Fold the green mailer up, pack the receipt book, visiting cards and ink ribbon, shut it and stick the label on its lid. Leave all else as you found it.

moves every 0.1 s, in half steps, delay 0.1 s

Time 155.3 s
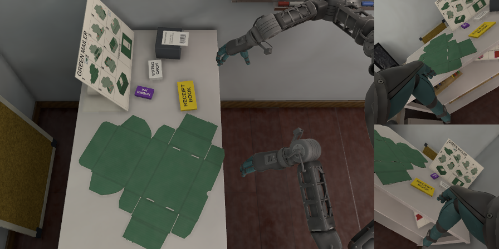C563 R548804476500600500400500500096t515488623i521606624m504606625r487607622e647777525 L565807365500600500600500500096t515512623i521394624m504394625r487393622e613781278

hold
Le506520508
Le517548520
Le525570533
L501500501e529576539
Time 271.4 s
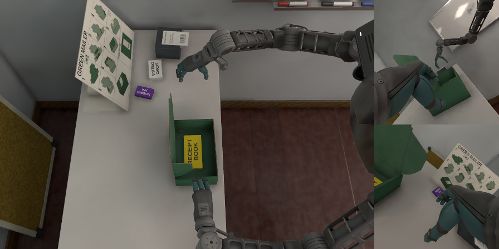C563 R506809462500600500400500493087t515496624i521598625m504598625r487599622e606796499 L514814346490576564507564424050t515485624i521421625m504421625r487420622e605805292

R423502574
R416504567
R415504566
R413504567501498501500
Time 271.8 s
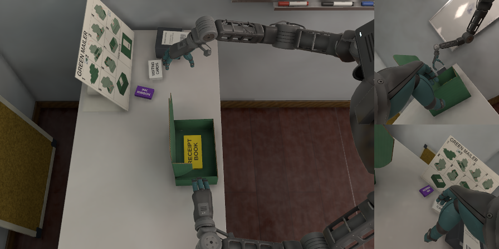C563 R491809477500600499400500492087t515496624i521598625m504598625r487599622e600791497 L514814346489577563507564424050t515485624i521421625m504421625r487420622e605805292

R417502563
R447502538
R478500513
hold
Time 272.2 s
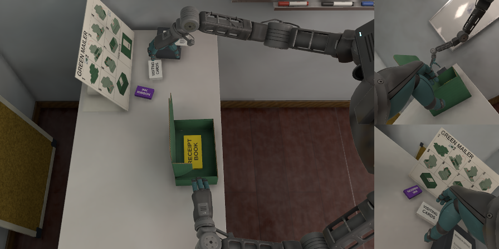C563 R478809487500600499400500491087t515496624i521598625m504598625r487599622e590780490 L513814346489577563507564424050t515485624i521421625m504421625r487420622e605805292

hold
hold
B504500500
B516500500
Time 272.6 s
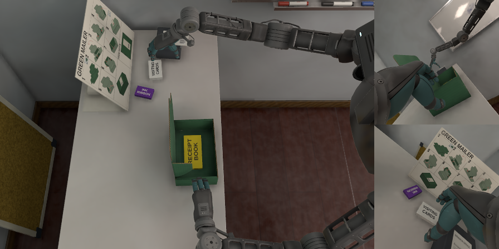C563 R478810487500600500400500491087t515496624i521598625m504598625r487599622e590780490 L514814346489577564507564424050t515485624i521421625m504421625r487420622e605805292

B528500500
R492496500500500500500 B533500499
B524500499
hold
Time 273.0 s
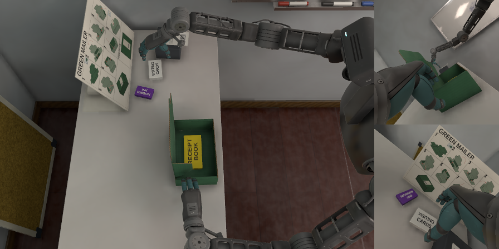C563 R467809487500600500400500491087t515496624i521598625m504598625r487599622e581780490 L502814346489576564507564424050t515485624i521421625m504421625r487420622e596805292

hold
hold
R500500500
hold
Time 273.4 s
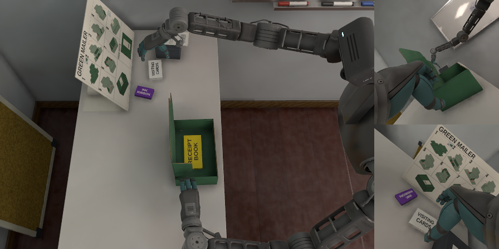C563 R468810487500600500400500491087t515496624i521598625m504598625r487599622e578780490 L503815346490577564507564424050t515485624i521421625m504421625r487420622e593805292

hold
hold
hold
hold
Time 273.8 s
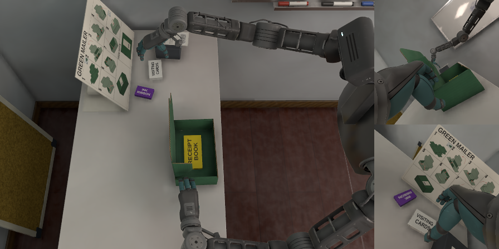C563 R467810487500600500400500491087t515496624i521598625m504598625r487599622e578780490 L503814346490577564507564424050t515485624i521421625m504421625r487420622e593805292

hold
R500528500
R501558499
R501578496
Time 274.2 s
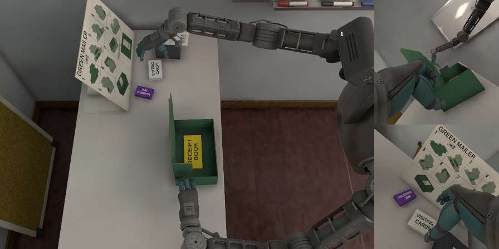C563 R466813488500600500400500491087t515496624i521598625m504598625r487599622e578781489 L502814346490577564507564424050t515485624i521421625m504421625r487420622e593805292

R498570496
R499546499
hold
hold
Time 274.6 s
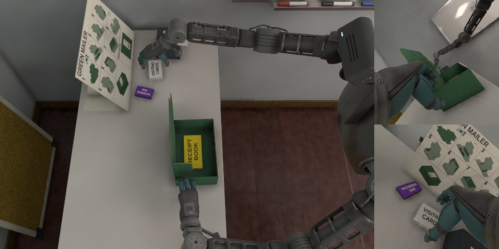C563 R466825487500600500400500491087t515496624i521598625m504598625r487599622e580785488 L502814346490577563507564424050t515485624i521421625m504421625r487420622e593805292

hold
hold
R500518500i500498500r500499500
R497534500t500506501i500496501m500499500
R497546500t500501500i500499500m501500500
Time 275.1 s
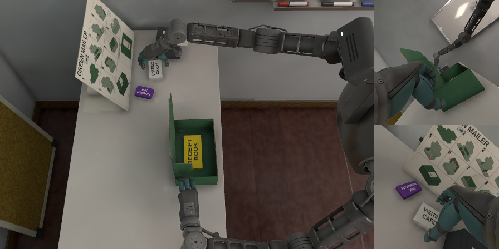C563 R466827487500600500400500491086t515496625i521597625m504598625r487598622e580786488 L502814346490577564507564424050t515485624i521421625m504421625r487420622e593805292

R497542500m500499500
R500528500
R500512500i500501500
hold
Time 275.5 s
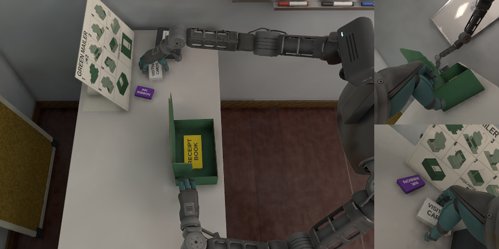C563 R466834487500600500400500491084t515497625i521596625m504597625r487598622e579787486 L502814346490577564507564424050t515485624i521421625m504421625r487420622e593805292

R500500500
hold
Rt500504500i500495500m500495500r500495500
R501500499
R500500497t500504500i500495500m500495500r500495500
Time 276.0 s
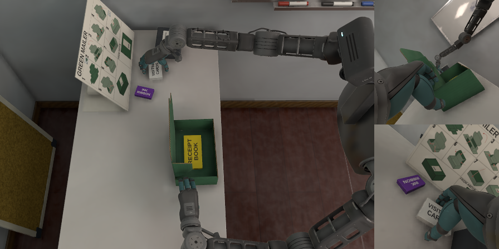C563 R466834487500600500400500491080t515499625i521594625m504594625r487595621e579787486 L502814346490577564507564424050t515485624i521421625m504421625r487420622e593805292

Rt500504500i500495500m500495500r500495500
Rt500504500i500494500m500495500r500495500
Rt500504500i500495500m500495500r500495500
Rt500504500i500495500m500495500r500495500
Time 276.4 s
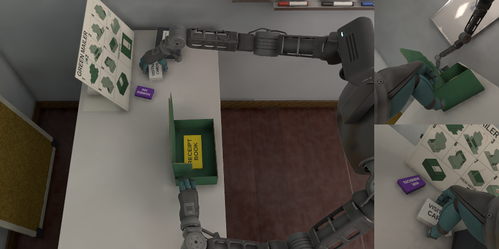C563 R466834487500600500400500491069t515504625i521587625m504588625r487589621e579787486 L502814346490577564507564424050t515485624i521421625m504421625r487420622e593805292

Rt500504500i500495500m500495500r500495500
Rt500504500i500495500m500495500r500495500
Rt500504500i500495500m500495500r500495500
Rt500504500i500495500m500495500r500495500
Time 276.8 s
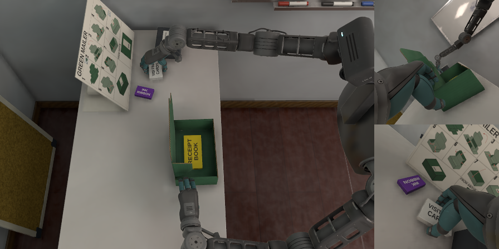C563 R466834487500600500400500491058t515509625i521581625m504582626r487582621e579787486 L502814346490577564507564424050t515485624i521421625m504421625r487420622e593805292

Rt500504500i500495500m500495500r500495500
Rt500502500i500499500m500499500r500494500
Rt500508500i500497500r500499500
Rt500514499i500495499m500498499r500499500
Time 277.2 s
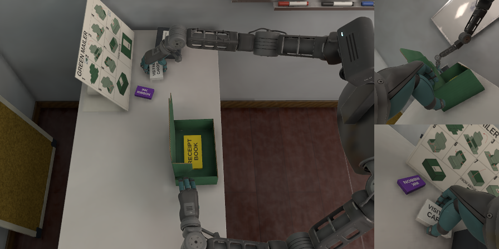C563 R466834487500600500400500491055t516508625i521579625m504579626r487578622e579787486 L502814346490577564507564424050t515485624i521421625m504421625r487420622e593805292

Rt500516498i500493499m500496498
Rt500516498i500492499m500494499
R500492500i500491499
R500456500
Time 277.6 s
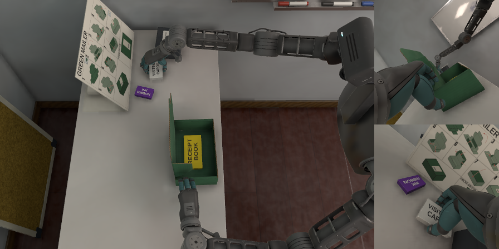C563 R466834486500600500400500491053t516511624i521579625m504579625r487579622e579787485 L502814346490577564507564424050t515485624i521421625m504421625r487420622e593805292

R500414500
R500390500
R507394498
R529422483
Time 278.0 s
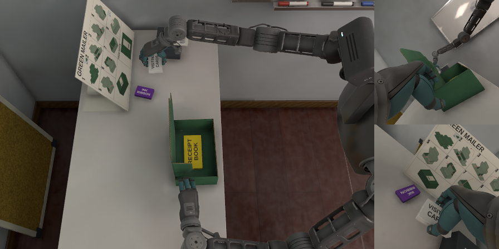C563 R466817486500600500400500491053t516511624i521578625m504579626r487579622e579784488 L502814346490577564507564424050t515485624i521421625m504421625r487420622e593805292

R555450469
R582482456e554544548
R593494449e564544552
R599502446t499515498r501497499
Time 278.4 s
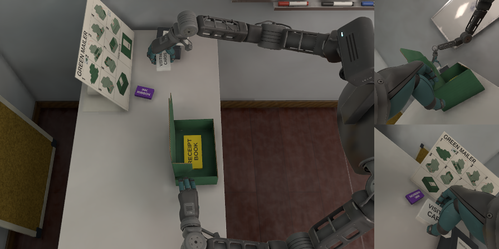C563 R478808480500600500400500492053t516511624i521578625m504579626r487579622e585787495 L502814346490577564507564424050t515485624i521421625m504421625r487420622e593805292

R599502446499502499500
R599502443
R594502442
R580502435
